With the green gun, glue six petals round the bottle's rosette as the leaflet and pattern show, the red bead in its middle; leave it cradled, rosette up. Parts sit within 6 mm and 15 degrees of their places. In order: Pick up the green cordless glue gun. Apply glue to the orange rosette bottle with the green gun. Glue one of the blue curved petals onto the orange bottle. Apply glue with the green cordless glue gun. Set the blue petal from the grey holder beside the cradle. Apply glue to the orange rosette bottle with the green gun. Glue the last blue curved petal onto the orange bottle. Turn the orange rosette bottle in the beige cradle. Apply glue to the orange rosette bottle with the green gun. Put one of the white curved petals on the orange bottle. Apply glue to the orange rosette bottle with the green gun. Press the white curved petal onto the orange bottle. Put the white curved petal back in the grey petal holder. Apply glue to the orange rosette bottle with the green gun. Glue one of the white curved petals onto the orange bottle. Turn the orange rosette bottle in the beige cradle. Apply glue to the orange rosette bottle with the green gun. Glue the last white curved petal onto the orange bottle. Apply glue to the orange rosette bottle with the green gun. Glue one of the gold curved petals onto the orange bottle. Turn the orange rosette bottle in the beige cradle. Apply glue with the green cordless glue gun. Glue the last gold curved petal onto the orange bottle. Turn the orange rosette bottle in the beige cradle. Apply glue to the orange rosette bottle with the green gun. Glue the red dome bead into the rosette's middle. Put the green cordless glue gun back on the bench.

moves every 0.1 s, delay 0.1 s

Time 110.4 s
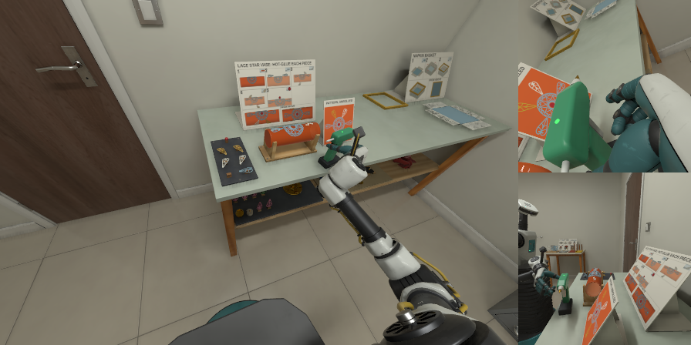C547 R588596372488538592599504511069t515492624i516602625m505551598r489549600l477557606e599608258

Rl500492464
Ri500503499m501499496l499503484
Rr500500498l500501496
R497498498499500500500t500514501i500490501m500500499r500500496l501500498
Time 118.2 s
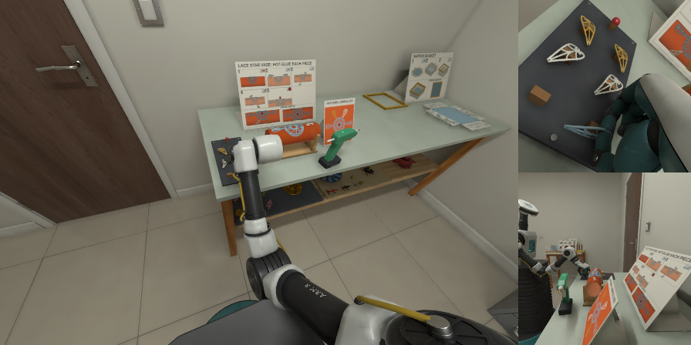C547 R503620360501600503470497595000t518536606i519552607m507544569r490541561l479540555e516617272

R499499499
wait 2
R499498499
R500496499
R500494498
R500491498
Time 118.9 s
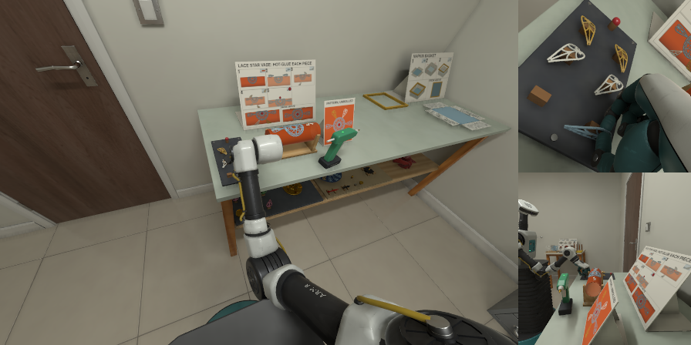C547 R503620359501600503470497595000t517536606i519551607m507543569r490541561l478540555e516617272

R500487497
R500484497
R500485498t500502500
R500488498i500499500
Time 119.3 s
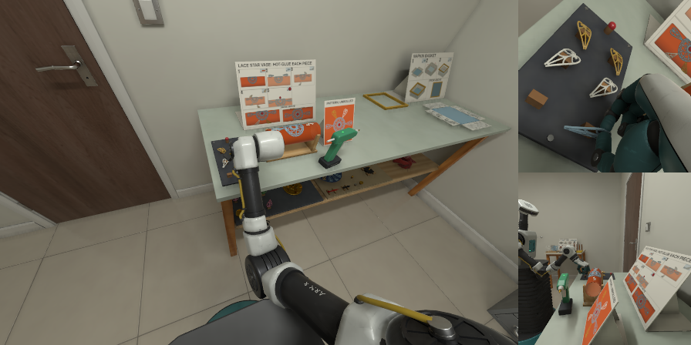C547 R503616359501600504470497595000t518537606i519551607m507543569r490541561l478540555e515616273

hold
Rt500502499
Ri500498499
hold
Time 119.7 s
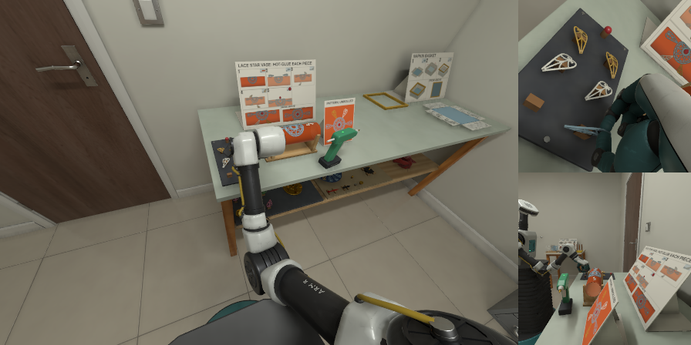C547 R503613359501600503470497595000t517537606i519551607m507543569r490541561l478540555e515615274

hold
R503498499499502499500
R508499498498504499500
R515499498496508498500
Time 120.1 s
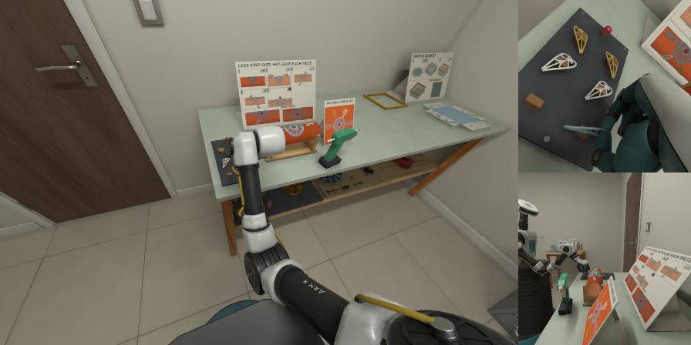C547 R503613359501600503471498596000t517537606i519551607m507543569r490541561l478540555e515615274

R521500498494510498500
R525500498493512497500
R527500498492513497500
R528500498492514497500
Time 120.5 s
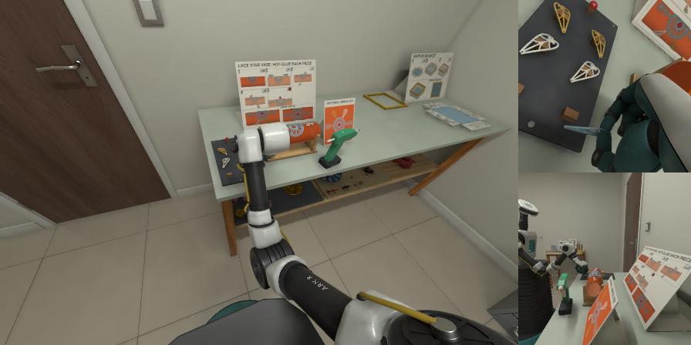C547 R511614358504600495483505598000t517537606i519551607m507543569r490541561l478540555e519615277

R527500498493514497500
R523503498494512497500
R518505498495509497500
R511508498496506498500
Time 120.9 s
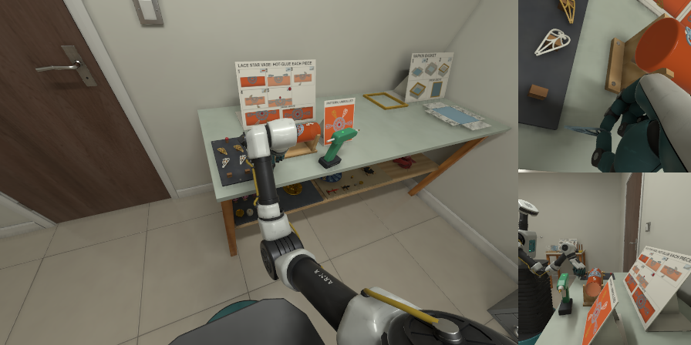C547 R522615357505599484502516599000t517537606i519551607m507543569r490541561l478540555e525614281

R506511498
R501511499
R500508499
R499505499
